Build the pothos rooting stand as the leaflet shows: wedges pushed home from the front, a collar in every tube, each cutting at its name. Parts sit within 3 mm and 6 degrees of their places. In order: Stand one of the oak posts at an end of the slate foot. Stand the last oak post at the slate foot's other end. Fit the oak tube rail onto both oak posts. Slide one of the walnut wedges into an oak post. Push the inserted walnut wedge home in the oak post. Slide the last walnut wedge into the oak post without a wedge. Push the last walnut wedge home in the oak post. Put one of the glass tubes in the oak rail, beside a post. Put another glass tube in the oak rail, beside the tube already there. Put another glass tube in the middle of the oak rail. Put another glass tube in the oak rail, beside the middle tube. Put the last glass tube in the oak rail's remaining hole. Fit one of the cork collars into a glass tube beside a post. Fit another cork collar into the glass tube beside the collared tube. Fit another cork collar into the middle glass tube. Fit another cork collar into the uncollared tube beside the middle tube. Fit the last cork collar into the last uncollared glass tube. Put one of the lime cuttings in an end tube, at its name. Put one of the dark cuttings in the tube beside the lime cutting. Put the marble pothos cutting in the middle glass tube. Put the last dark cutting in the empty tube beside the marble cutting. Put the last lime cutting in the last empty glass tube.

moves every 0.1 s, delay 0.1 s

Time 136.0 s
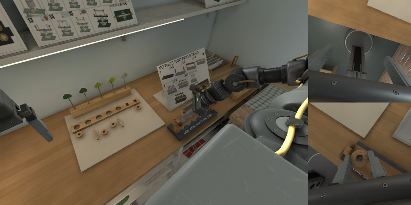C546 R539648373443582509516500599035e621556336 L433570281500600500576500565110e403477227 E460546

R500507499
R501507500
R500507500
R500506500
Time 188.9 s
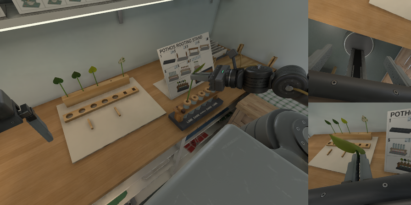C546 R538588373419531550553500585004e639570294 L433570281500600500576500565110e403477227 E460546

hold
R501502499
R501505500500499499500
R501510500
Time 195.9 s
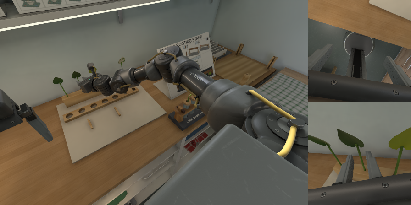C546 R400620406420528553555499584026e513571363 L433570281500600500576500565110e403477227 E460546

R488504508
R493502504
hold
R500500500
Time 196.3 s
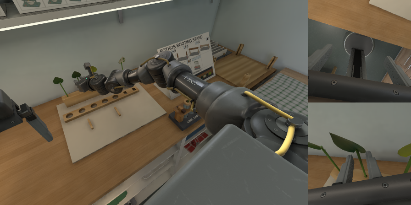C546 R397621408420529553555499584026e509573361 L433570281500600500576500565110e403477227 E460546

hold
R500500500500500500474
hold
hold
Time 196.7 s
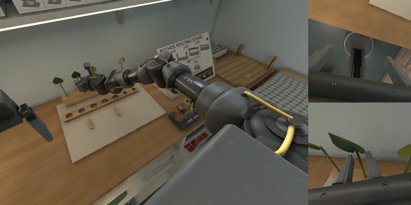C546 R396621408420529553555499584018e509573361 L433570281500600500576500565110e403477227 E460546

hold
hold
hold
hold
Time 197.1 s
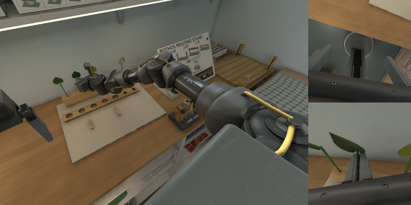C546 R396621408420528553555499584004e509573361 L433570281500600500576500565110e403477227 E460546

hold
R500487500
R500473499
R501458499
R504452498
R512453496
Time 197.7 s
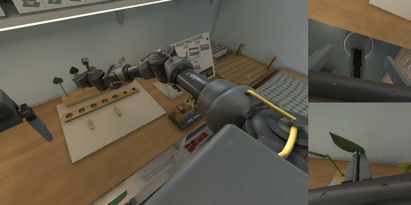C546 R397607408420528553555499584004e512564364 L433570281500600500576500565110e403477227 E460546

R522459495e530467513
R536466493 Le500499500
R548472491500499500500
R554477490
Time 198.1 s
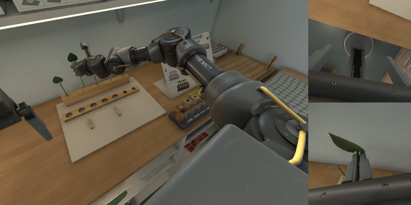C546 R410593405420528553555499584004e527552369 L433570281500600500576500565110e403477227 E460546

R557484490
R557485490499499500500
R557488490
R557489491
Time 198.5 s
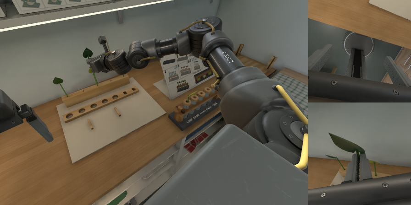C546 R429587402419528552554499584004e551548371 L433570281500600500576500565110e403477227 E460546

R558490492500499499500
R558490493
R559491493
R559492494
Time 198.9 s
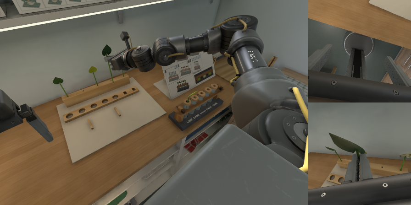C546 R452583399419529551553499585004e575547367 L433570281500600500576500565110e403477227 E460546

R559493494
R559493495499499500500
R560493495
R560494495
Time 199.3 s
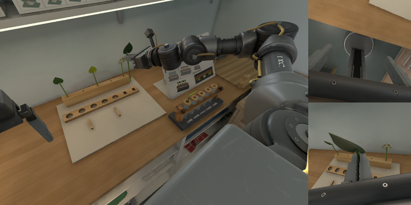C546 R475580397419529551553499585004e598550357 L433570281500600500576500565110e403477227 E460546

R559494494
R559495492
R559494491499500499500
R559495489e542520449
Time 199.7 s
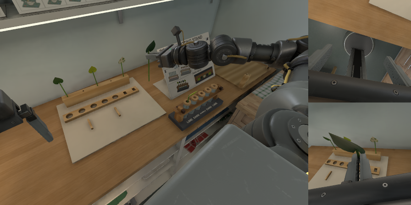C546 R499578394419529550553499585004e618554339 L433570281500600500576500565110e403477227 E460546

R558496487
R558498485499499500500
R558500484
R557502483e523518445
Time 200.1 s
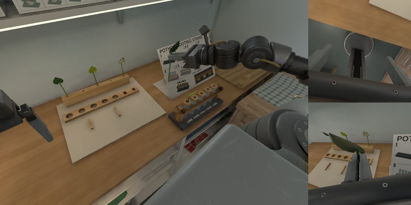C546 R524576388419531550552500585004e632562318 L433570281500600500576500565110e403477227 E460546

R555506482e520517443
R551513483e515514447
R544521485e510512454
R529527490e505512468
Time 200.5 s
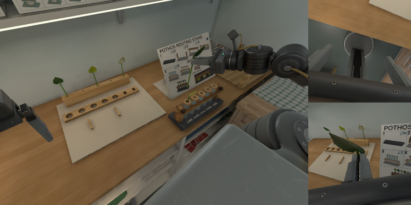C546 R543579383419531550552500585004e639568298 L433570281500600500576500565110e403477227 E460546

R516528495e502509481
R505520499499501499500e500506493
hold
R500501500
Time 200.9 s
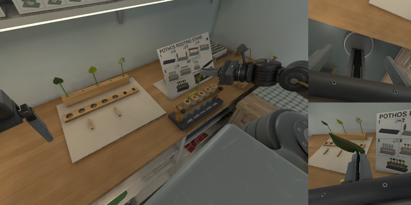C546 R548589381419531550552500585004e639572293 L433570281500600500576500565110e403477227 E460546

hold
hold
hold
hold
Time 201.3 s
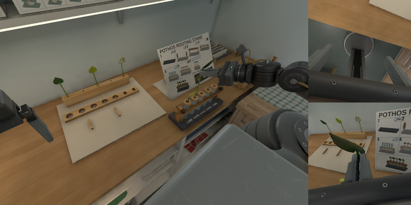C546 R549589381419532550553500585004e639572293 L433570281500600500576500565110e403477227 E460546

R500500501
hold
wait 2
R500502499501499500500
R499505499501498500500
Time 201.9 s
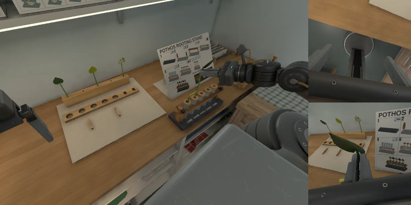C546 R549589381419531550552500585004e639572293 L433570281500600500576500565110e403477227 E460546

R499511500
R500516500
R500523500
R499529500
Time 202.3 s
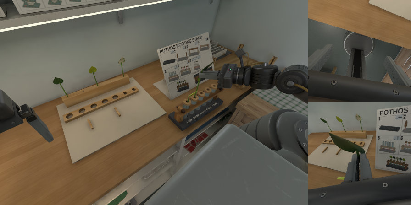C546 R549594381418531549551499586004e639573292 L433570281500600500576500565110e403477227 E460546

R499537500e496515501
R499542501e495519501
R500542501
R500539500
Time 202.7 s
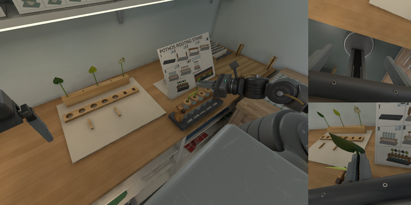C546 R548608381418531549551499586004e637579293 L433570281500600500576500565110e403477227 E460546

R501531498
R501523497
R501513498
R501508499
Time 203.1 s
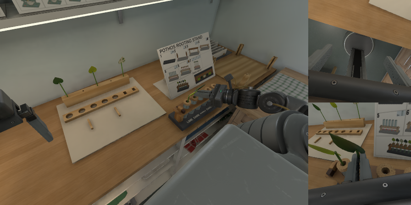C546 R549620381418531549551499586004e636582293 L433570281500600500576500565110e403477227 E460546

hold
hold
R500501499500500500518
hold
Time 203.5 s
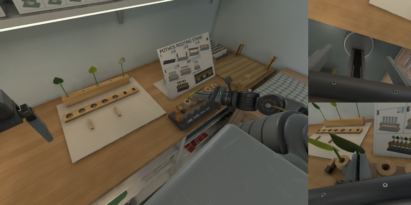C546 R549621381418531549551499586004e636583293 L433570281500600500576500565110e403477227 E460546

hold
hold
R501499499
R510497494
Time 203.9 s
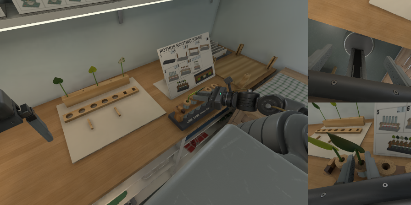C546 R549621380418531549551499586022e636583292 L433570281500600500576500565110e403477227 E460546

R520494488500500500504e505493480
R526492488e506491477
R527490493499500500500e505489484
R523488510498500498500e504485502
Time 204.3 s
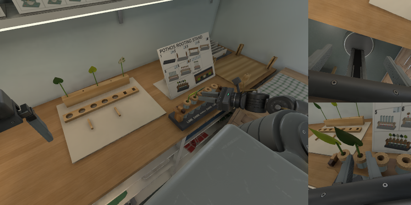C546 R558618377419531549551500586026e638579285 L433570281500600500576500565110e403477227 E460546

R517487528498499497500e501485523
R507486544498499496500
R498486551497499495500
R486485552497500495500
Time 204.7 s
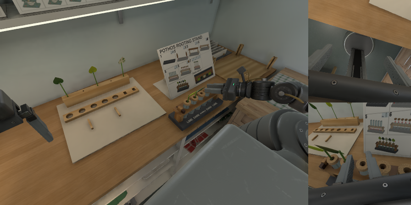C546 R562613391420537547550500587026e638573298 L433570281500600500576500565110e403477227 E460546

R476486549498501495500e486485554
R465487542498502496500e483489550
R457488535498502497500e481488547
R451489527499502497500e480487543
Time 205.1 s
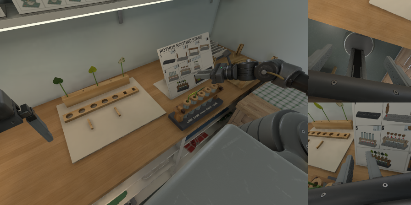C546 R547607410422543546551500586026e631567319 L433570281500600500576500565110e403477227 E460546

R446491521499502497500
R444492516499503498500
R444494512499503498500
R443496511
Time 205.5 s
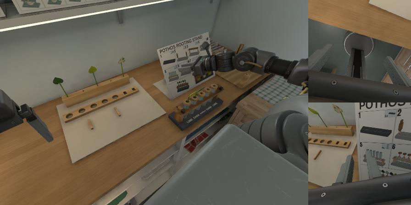C546 R525604416425546548554500584026e621559336 L433570281500600500576500565110e403477227 E460546

R442498510500501499500
R442501511500501499500e460482540 Le501500500
R443502512499501499500
R444505513499500499500
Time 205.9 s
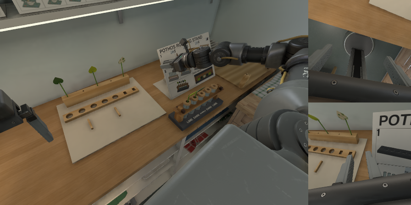C546 R505605420426547548555500584026e606552352 L433570281500600500576500565110e403477227 E460546

R445505515
R446509517
R446511519500499500500
R447514522501499500500
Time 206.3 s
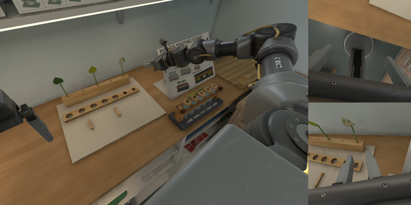C546 R481608428426548547553500585026e585550364 L433570281500600500576500565110e403477227 E460546

R449516523501500501500e443507520
R452517524502501502500e443509517
R455516524502502502500e444513512
R463515521e454517507
